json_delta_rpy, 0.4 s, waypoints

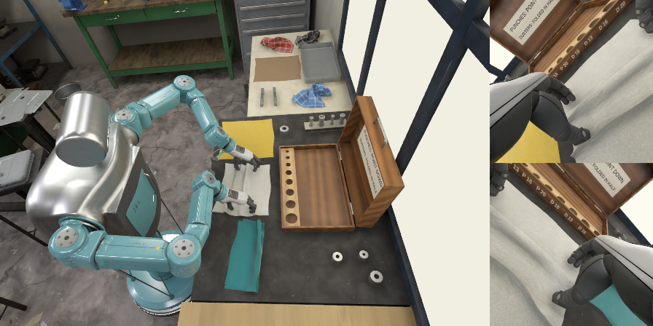R 503 41 15, 1 0 -100, 100 -6 1, 62, tips 15 7 124, 21 82 125, 4 86 125. L 516 244 15, 2 0 -100, -100 6 -2, 61, tips 15 -7 124, 21 -81 125, 4 -86 125. Base. Camera 663 -535 1005, -12 63 -77, 99 4 -12

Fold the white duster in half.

{"right": {"position": {"x": -0.5, "y": 0.1, "z": -4.0}, "rotation": {"roll": -0.1, "pitch": 0.1, "yaw": 0.0}, "grip": 0.40, "thumb": {"thumb_x": 1.0, "thumb_y": 19.7, "thumb_z": -1.6}, "index": {"index_x": -1.0, "index_y": -12.5, "index_z": -1.0}, "middle": {"middle_x": 0.0, "middle_y": -6.3, "middle_z": -0.5}}, "left": {"position": {"x": -1.4, "y": 0.5, "z": -6.0}, "rotation": {"roll": 0.0, "pitch": 0.4, "yaw": 0.1}, "grip": 0.39, "thumb": {"thumb_x": 1.5, "thumb_y": -20.6, "thumb_z": -2.0}, "index": {"index_x": -0.5, "index_y": 12.6, "index_z": -1.6}, "middle": {"middle_x": 0.0, "middle_y": 7.3, "middle_z": -1.1}}}
